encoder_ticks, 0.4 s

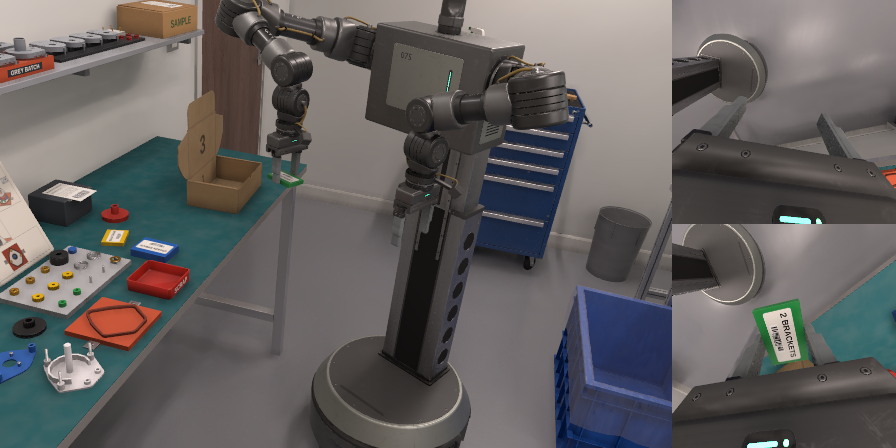R joints 105 29 -119 130 -65 -3 -83, 400 -210 177, 0 0 -100, 100 -1 0, 54. L joints 102 30 -114 130 -69 -3 97, 400 206 178, 0 0 -100, 100 0 0, 99. Torso joints 851. Base. Camera 1483 865 791, -70 -57 -44, -67 74 11
3248,2380,690,3532,1311,2012,1108,54,3212,2391,749,3531,1259,2015,3155,99,851,0,0,2048

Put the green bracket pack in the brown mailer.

3247,2377,691,3526,1311,2016,1105,52,3210,2394,748,3525,1261,2015,3147,99,851,-54,4,1939
